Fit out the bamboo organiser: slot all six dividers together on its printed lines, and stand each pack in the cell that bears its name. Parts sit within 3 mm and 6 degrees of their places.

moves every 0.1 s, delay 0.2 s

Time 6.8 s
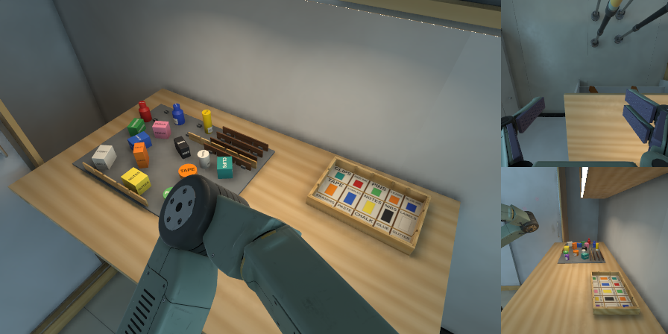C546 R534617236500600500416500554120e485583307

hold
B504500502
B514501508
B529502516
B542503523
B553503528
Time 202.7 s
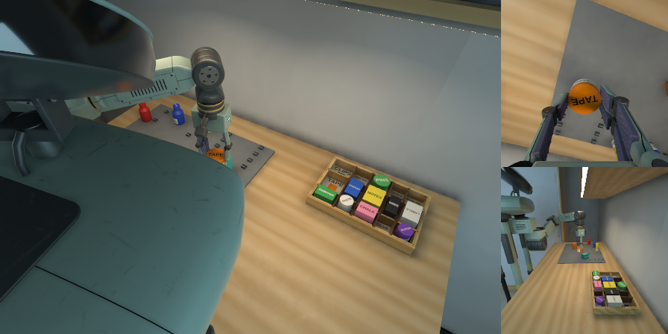C546 R479638398499600500404500529051e394593375

R546500498501517499500
R546500498501518500500
R547500498500518500500
R547500498500518499500
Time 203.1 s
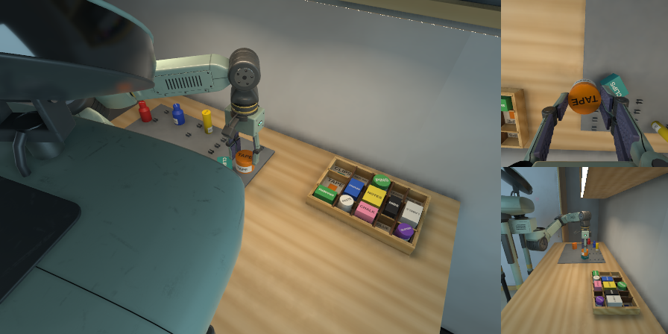C546 R499638397500600500415500553051e410591389

R547500498500518499500e544499519
R547500498500518499500e545498516
R547499497500518499500
R546500497501518499500
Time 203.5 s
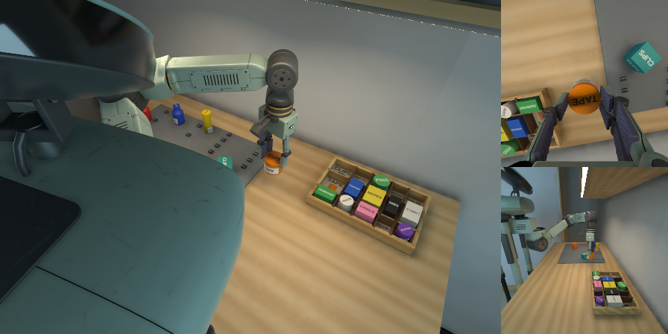C546 R519638396499600499432500574051e430590399

R545500498501518499500
R546500498500518499500
R544500498500517499500
R541501499500516499500
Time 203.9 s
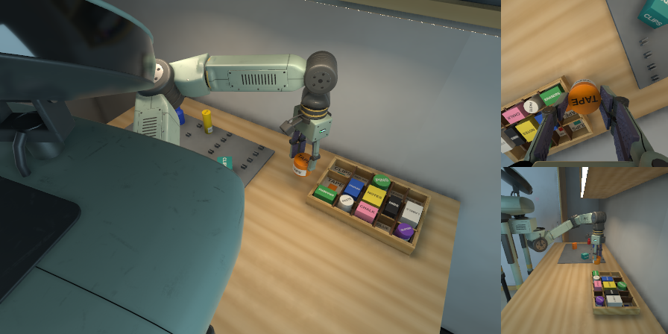C546 R539638394499600500455500589051e451591403

R534502499501513499500
R526504499501510499500
R516507499500506499500
R507509500500503500500
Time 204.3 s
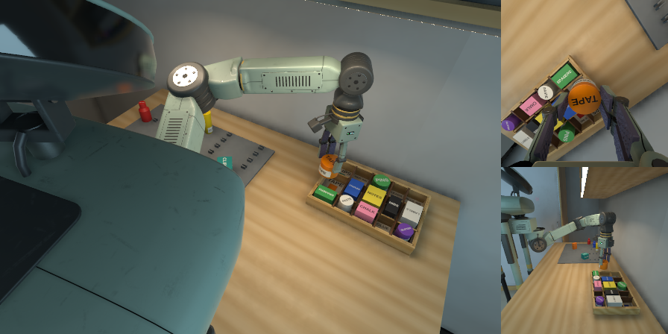C546 R556639393499600500476500597051e468593404

R502506501
hold
R500500500
hold
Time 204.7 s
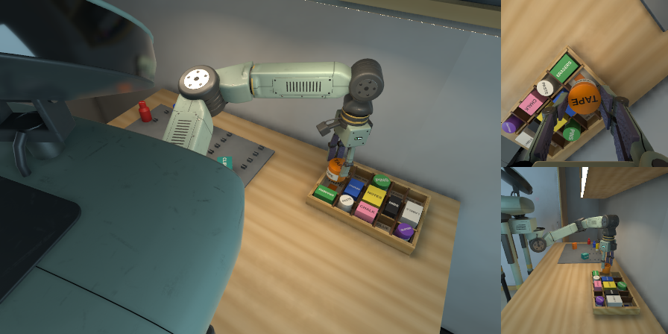C546 R561642392500600500482500598051e473595404

hold
R500506500
R500513499
R499517499
R499517500
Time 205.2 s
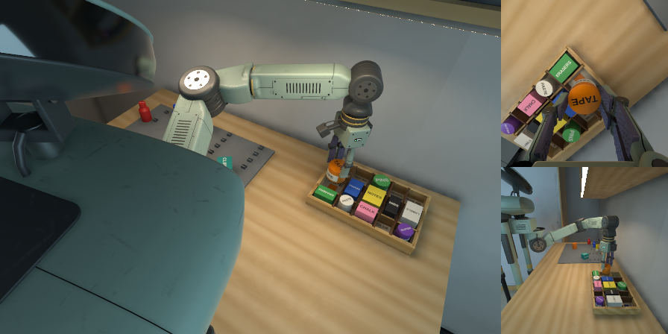C546 R561644392500600500482500598051e472595404

R500516500500500499500
R500516500
R500513500
R500511500
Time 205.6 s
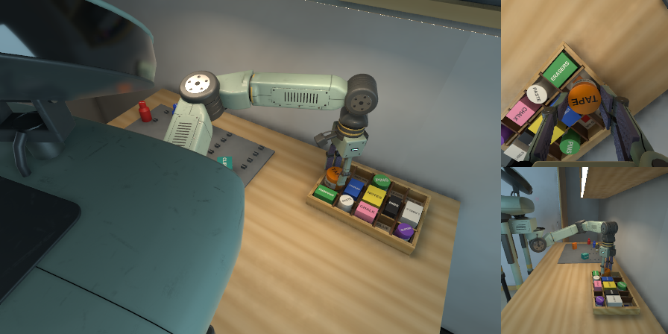C546 R561651392500600500482500598051e472599405

R500507500
R500504500
R500502500
hold
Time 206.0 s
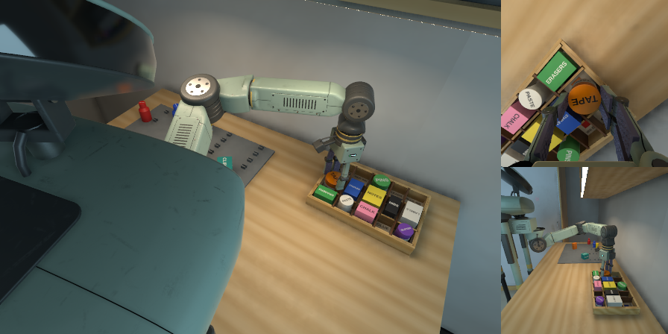C546 R561655392500600500482500598051e471601406

hold
R500501500500500500510
R500501500500500500507
hold
hold
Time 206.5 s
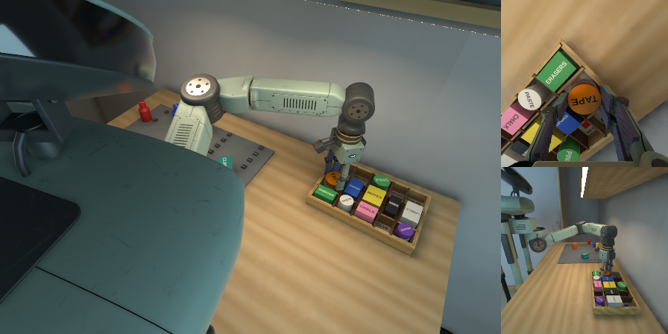C546 R561655392500600500482500598054e472601406

hold
hold
R499489501500499500500
R498479501500498500500
R494475501500493500500
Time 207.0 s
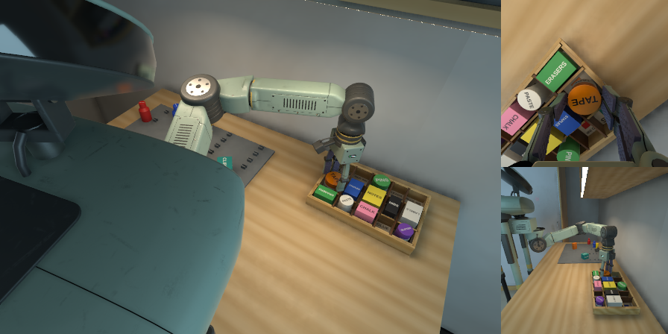C546 R561655392500600500482500598059e472601406

R489477501500488500504
R485484503500484500500e485486497
R484494503500483500500e484490498
R483499503500481501500e483492498
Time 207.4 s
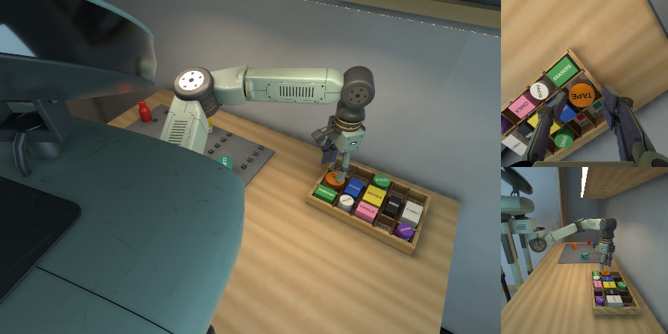C546 R557645393501600500470500595062e469596405

R483501502499481501500
R483500503499482500500
R483500503500482500500
R483500503500481500500
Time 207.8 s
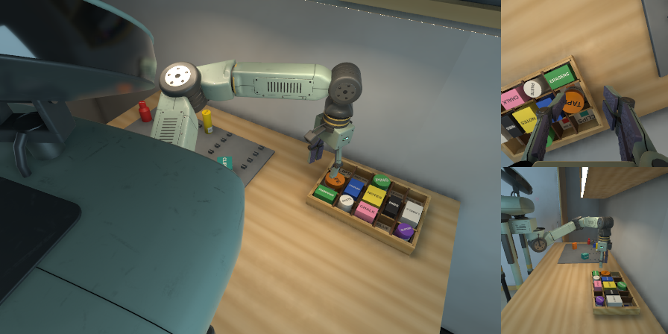C546 R550645394500600500444500583063e462593404

R482500503500481500500
R482500503500481500500
R483500503500482500500e484502499
R483500503500482500500e485510502
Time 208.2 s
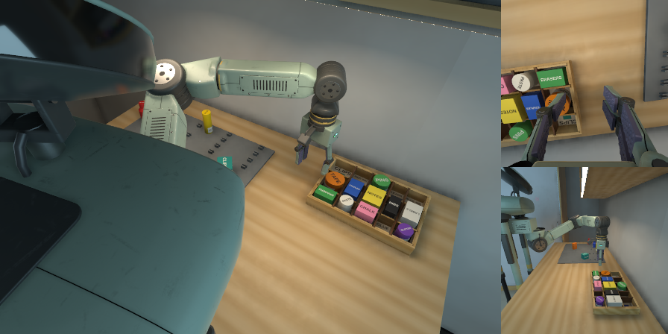C546 R543645396500600500424500565063e454591403

R483500503499481500500
R483500503499481501500
R483500503500482501500
R483500503500482500500
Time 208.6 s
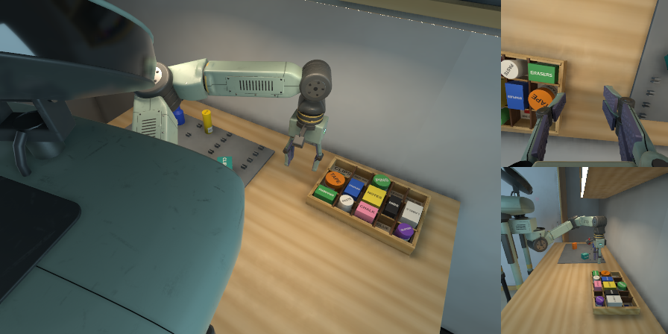C546 R535644397501600500409501541063e446593403

R482500503500481500500
R483500503500481500500
R483500503500482500500e484504497
R483500503500482501500e485512500
